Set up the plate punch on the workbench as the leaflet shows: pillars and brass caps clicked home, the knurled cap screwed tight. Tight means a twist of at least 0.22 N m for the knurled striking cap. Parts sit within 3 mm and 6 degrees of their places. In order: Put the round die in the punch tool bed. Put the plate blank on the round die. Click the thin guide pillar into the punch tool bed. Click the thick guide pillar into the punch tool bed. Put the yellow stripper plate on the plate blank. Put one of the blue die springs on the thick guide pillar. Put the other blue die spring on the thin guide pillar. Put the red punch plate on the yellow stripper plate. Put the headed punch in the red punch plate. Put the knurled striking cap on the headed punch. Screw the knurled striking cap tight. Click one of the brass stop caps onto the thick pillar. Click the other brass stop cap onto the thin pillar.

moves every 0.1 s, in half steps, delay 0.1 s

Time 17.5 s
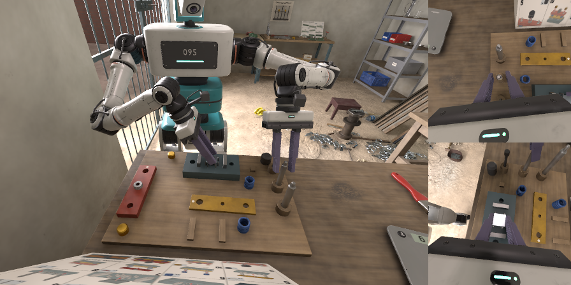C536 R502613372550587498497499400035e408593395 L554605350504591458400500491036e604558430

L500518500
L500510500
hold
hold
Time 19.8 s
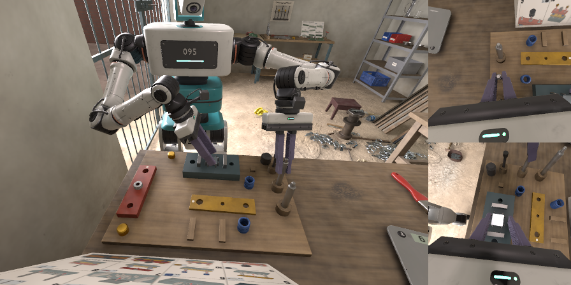C536 R502610370550587498497499400050e408591394 L554604350504591458400500491015e604558430

R473470410 L453450525
R470478404500502502500e506462479 L428466541
R468480401500502502500e510462479 L413486548
R469482406 L408498551
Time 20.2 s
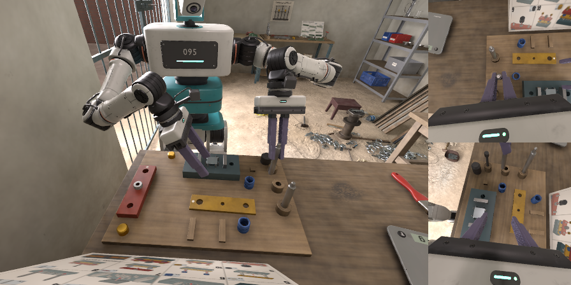C536 R496604351549587498496500400070e408583389 L545594355504590458400500491015e601555425

R472484412500502502500 L406502551
R477488429 L413506548
R486492453 L424514542e461490455
R494496475498502500500 L448520530e474482471
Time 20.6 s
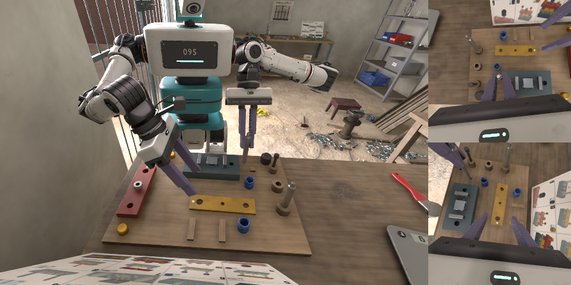C536 R490600333548588498495501400070e411573384 L526595366504590458400500491015e592556414

R498498489 L475520516
L491516505
hold
hold
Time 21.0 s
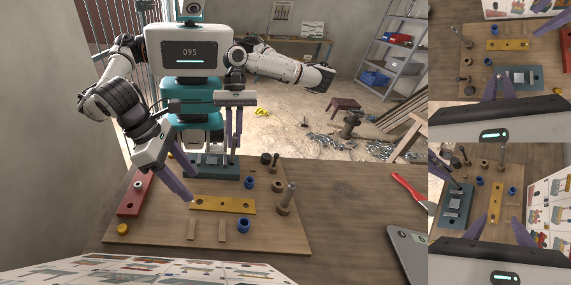C536 R489600330549587498494500400070e411572383 L518599370504591458400500491015e588554410

hold
hold
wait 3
L502506502
L502514502
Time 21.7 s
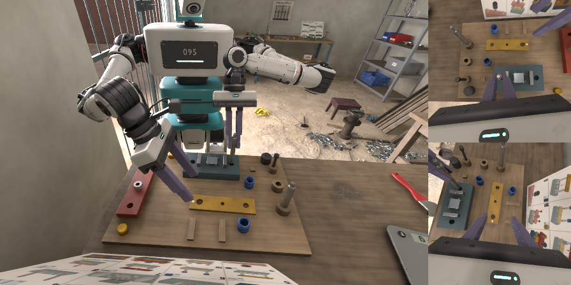C536 R489600330548587497494500400070e411572383 L518599370504591458400500491015e588555410

L502520500
L502520500
L500522502
L500522500
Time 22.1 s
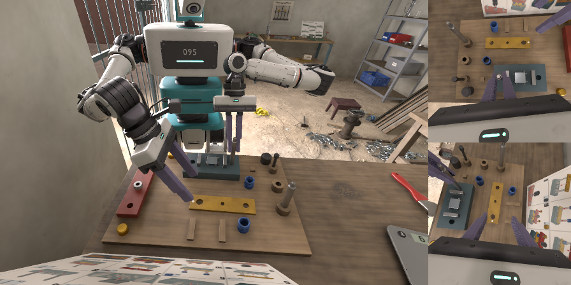C536 R489600330548587497494500400070e411572383 L519604370504590457400500491015e589557411

L500522500
L500522500
L500526502
L500532500
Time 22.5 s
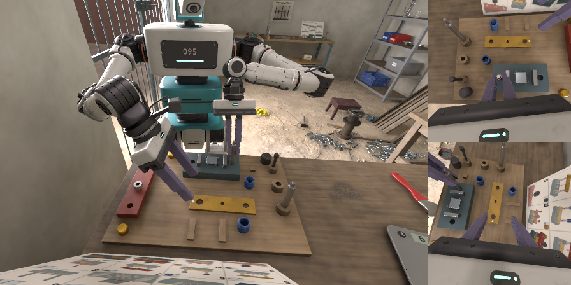C536 R488600330549587497494500400070e411572383 L518606370504590457400500491015e589559411

L502532500
L502530502
L502522502
L500514502
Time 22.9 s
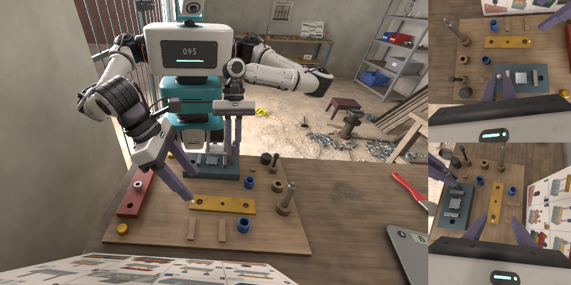C536 R488600330549587497494500400070e411572384 L518607370504590456400500491015e589559411

L500504502
L500498502
L500496502
hold
